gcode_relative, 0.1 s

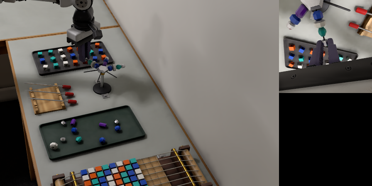R 769 127 93, 0 0 -100, -94 -34 0, 12. Base. Camera 279 -969 930, 43 64 -64, 86 -50 7

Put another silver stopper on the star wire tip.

G91 G1 X1.6 Y-4.3 Z0.0 A0.0 B0.0 C0.0 S0.0
